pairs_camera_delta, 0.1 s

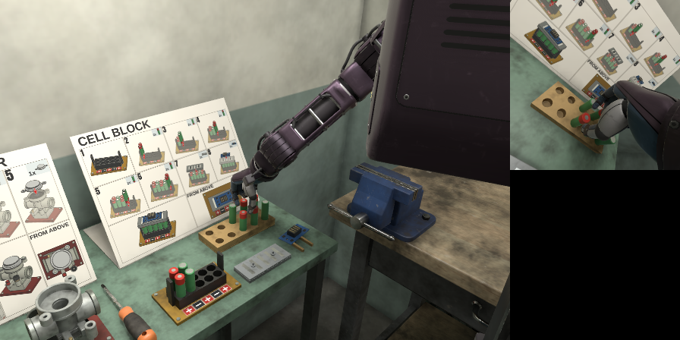R -27 84 973, -2 88 47, -67 -36 65, 20, tips 13 17 104, 13 62 105, 5 37 62, -8 34 55, -18 32 50. Camera 1415, 2 -88 -47

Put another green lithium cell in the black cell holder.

position x=-1 y=+2 z=+1 grip=-1 thumb thumb_x=+0 thumb_y=+2 thumb_z=+0 index index_x=+0 index_y=-3 index_z=+0 middle middle_x=+0 middle_y=+0 middle_z=+0 ring ring_x=+0 ring_y=+0 ring_z=-1 little little_x=+0 little_y=+0 little_z=+0
